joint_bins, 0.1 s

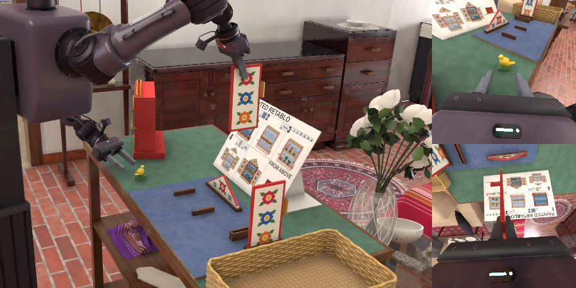R joints 138 46 -122 106 -78 8 160, 550 -262 433, 41 -12 -90, 26 96 0, 7. L joints 52 59 -116 91 15 31 -134, 391 130 40, 24 -88 -40, -97 -26 -1, 50. Torso joints 828. Base. Camera -577 -1342 825, 64 67 -37, 74 -68 4

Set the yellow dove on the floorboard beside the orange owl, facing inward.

128 128 128 128 128 128 128 0 128 128 128 128 128 128 128 116 128 128 128 128
